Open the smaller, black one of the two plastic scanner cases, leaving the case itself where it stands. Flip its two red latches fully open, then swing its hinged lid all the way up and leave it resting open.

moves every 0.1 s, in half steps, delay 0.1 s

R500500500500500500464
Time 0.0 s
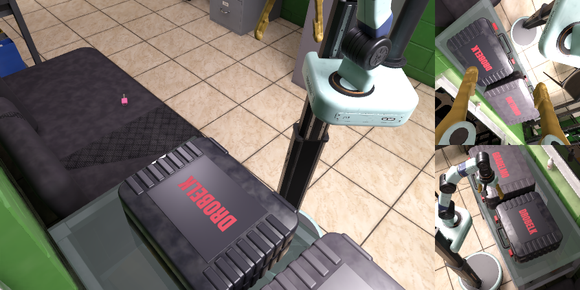C548 R540583400500600500600500496100e579551419

R489520496498508499500
R472550491496520499500
R456574494496530499500
R446586505499536502500
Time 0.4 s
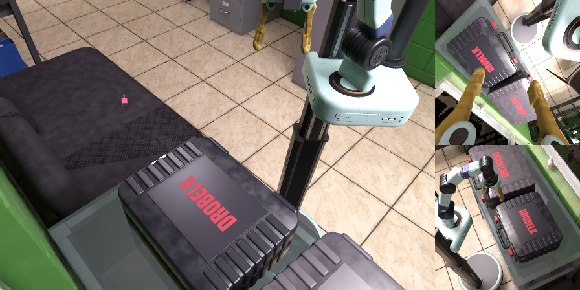C548 R537590399501600499599499487066e579551419

R444590517503538505500
R444590528505538510500
R447592539508536513500
R451592547510532514500
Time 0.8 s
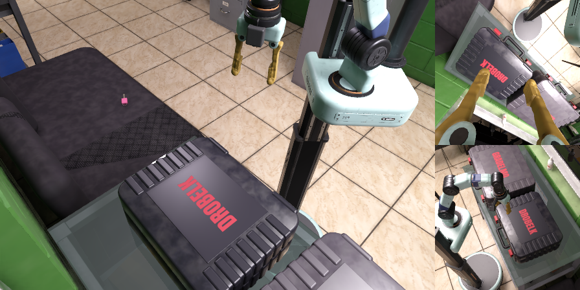C548 R525609403497600501592503461064e575552419

R455590553510530514500
R458588556512528515500
R463590560511524516500
R471590562510520516500
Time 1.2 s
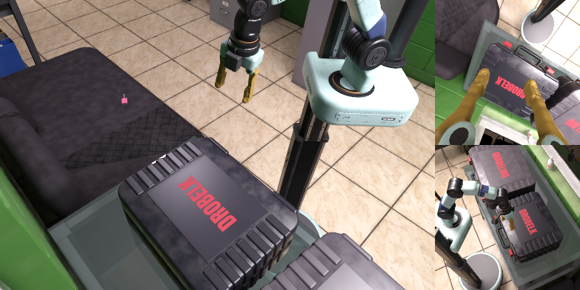C548 R516629414489599510581515443064e570554420

R479592563508516515500
R486594561505514516500
R498598552499510515500
R510602541494506513500
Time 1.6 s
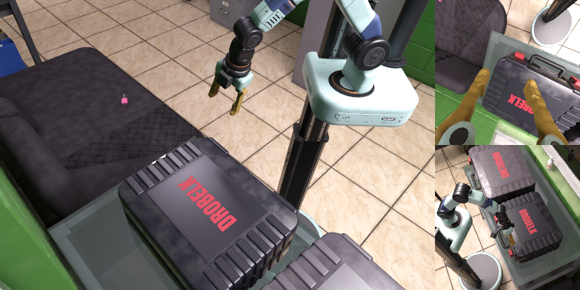C548 R512649427481597516571525434064e563558422

R525602521484504510500
R540600501473504506500
R543580491472504503500
R539554485475502500500
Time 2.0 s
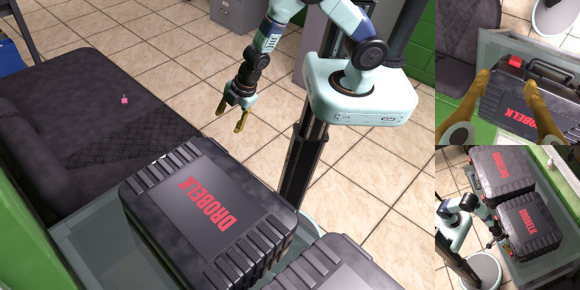C548 R518671430476597503568519429064e554566427

R537538478478502497500
R536532474478502497500
R533528475478502497500
R528520478480502496500
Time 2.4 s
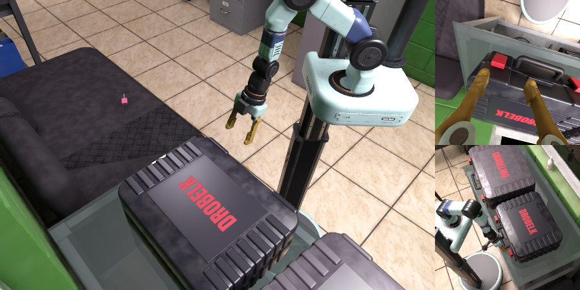C548 R525679426476596487567506426064e550571432

R517510487
hold
hold
R476524515
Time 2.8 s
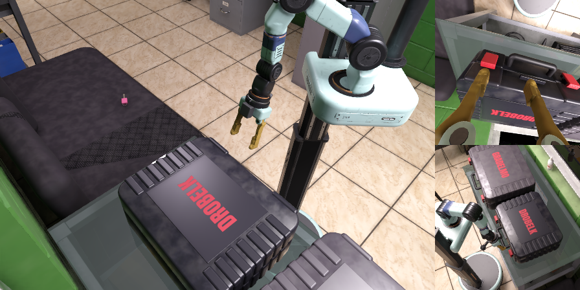C548 R528681423478596481566500425064e549574434

R455548529
R446562530500502500500
R448564525
R458560511
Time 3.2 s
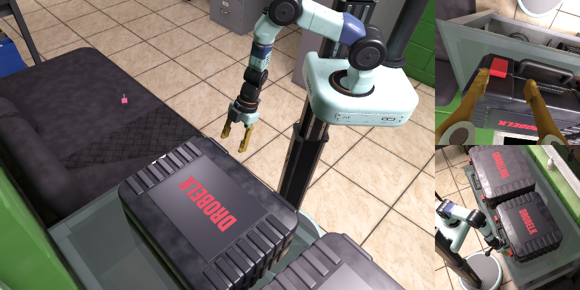C548 R519691428478596480566499425064e545583437

R470552501
R479540493
R485528493
R491514497
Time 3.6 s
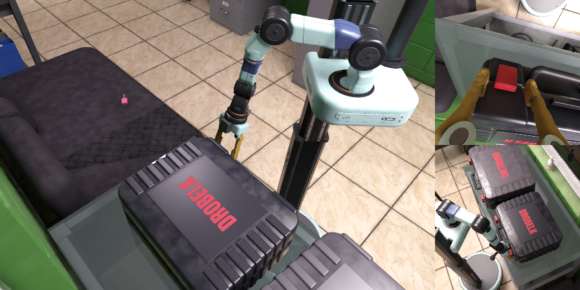C548 R514701428478596481565500424064e541595437

hold
hold
R500500500500500500465
hold
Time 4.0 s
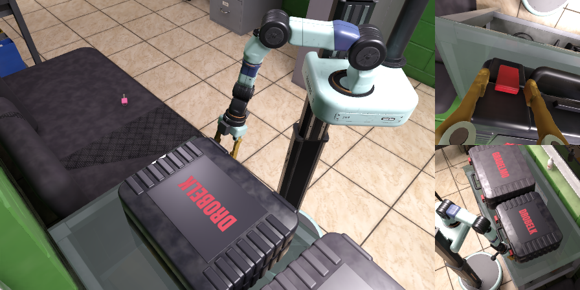C548 R513702428478596481565500424064e541597436

hold
hold
hold
hold
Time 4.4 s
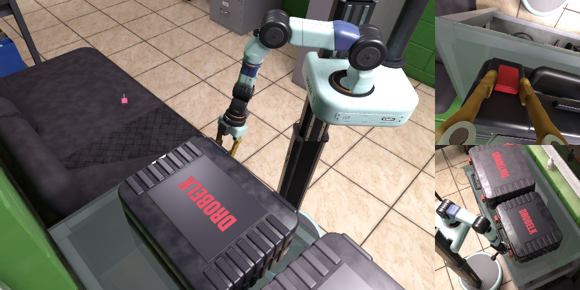C548 R513703428478596481565500424039e541597436

hold
hold
R502502501491500510500
R503504503483500520500
R504506506480500523500
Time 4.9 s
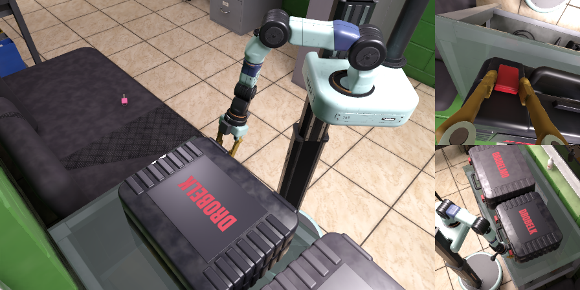C548 R513703428473594477565500424039e541598438

R506506506480500521500
R510508509490500511500
R513510513
R516514516504500495500
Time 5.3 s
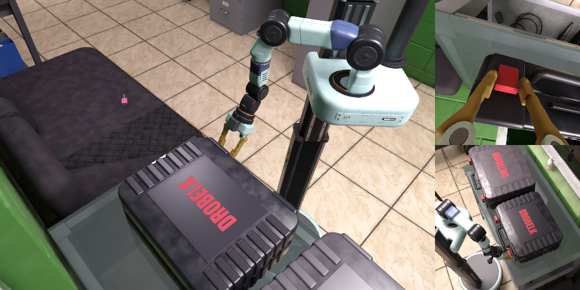C548 R515703429461586467566500425039e543602446

R519520519507500492500
R518524516508500490500
R514526515510502489500
R511528512510502489500
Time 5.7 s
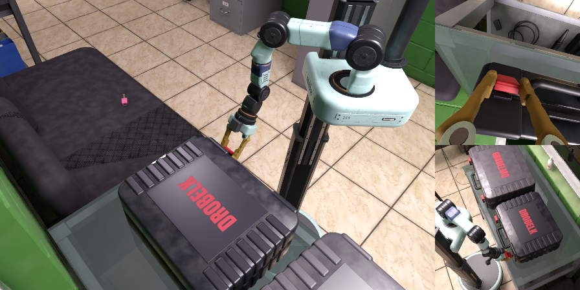C548 R518707432465589470566500425039e544604448

R510528509508500488500
R506524506
R504520506504500495526
hold
